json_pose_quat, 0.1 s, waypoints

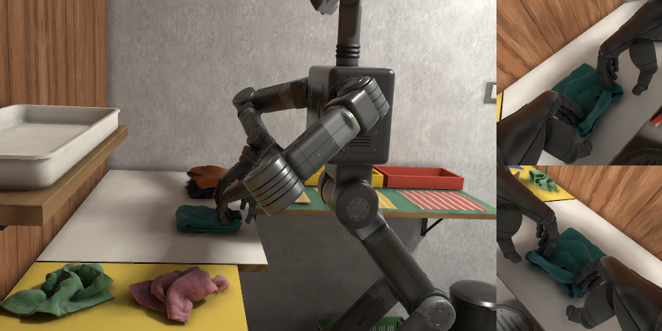R 285 -99 841, -7 20 -98, 95 30 0, 40, tips 15 19 124, 21 74 125, 4 75 125, -13 75 122, -27 77 109. L 279 21 841, -6 -20 -98, -96 29 0, 41, tips 15 -19 124, 21 -74 125, 4 -75 125, -12 -75 121, -28 -76 109. Base. Camera 391 1409 1283, -9 -97 -20, -100 8 5
{"right": {"position": [0.285, -0.099, 0.841], "rotation": [0.086, -0.589, -0.801, -0.061], "gripper": 0.040, "thumb": [0.015, 0.019, 0.124], "index": [0.021, 0.074, 0.125], "middle": [0.004, 0.075, 0.125], "ring": [-0.013, 0.075, 0.122], "little": [-0.027, 0.077, 0.109]}, "left": {"position": [0.279, 0.021, 0.841], "rotation": [0.084, 0.594, -0.797, 0.064], "gripper": 0.041, "thumb": [0.015, -0.019, 0.124], "index": [0.021, -0.074, 0.125], "middle": [0.004, -0.075, 0.125], "ring": [-0.012, -0.075, 0.121], "little": [-0.028, -0.076, 0.109]}, "base": [0.000, 0.000, 0.000]}

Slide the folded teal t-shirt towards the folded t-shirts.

{"right": {"position": [0.268, -0.098, 0.843], "rotation": [0.115, -0.584, -0.803, -0.022], "index": [0.021, 0.075, 0.125], "middle": [0.004, 0.074, 0.125], "ring": [-0.013, 0.075, 0.121]}, "left": {"position": [0.263, 0.020, 0.844], "rotation": [0.111, 0.590, -0.799, 0.023], "gripper": 0.042, "index": [0.021, -0.075, 0.125], "middle": [0.004, -0.075, 0.126], "ring": [-0.013, -0.075, 0.122], "little": [-0.028, -0.077, 0.109]}, "base": [0.000, 0.000, 0.001]}
